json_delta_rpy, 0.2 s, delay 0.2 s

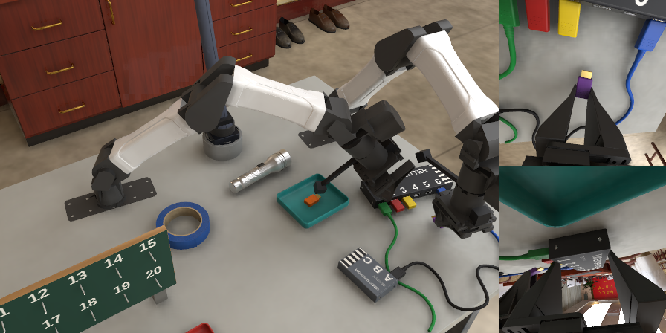R 305 257 28, 8 67 -74, -99 11 0, 70. L 443 319 30, 3 3 -100, 14 99 4, 19. Camera 891 -326 791, -68 30 -67, 41 91 0

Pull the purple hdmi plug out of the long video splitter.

{"right": {"position": {"x": 0.0, "y": 0.4, "z": 0.0}, "grip": 0.80}, "left": {"position": {"x": -10.6, "y": 1.2, "z": 1.8}, "rotation": {"roll": 0.1, "pitch": 2.8, "yaw": 0.1}, "grip": 0.12}}
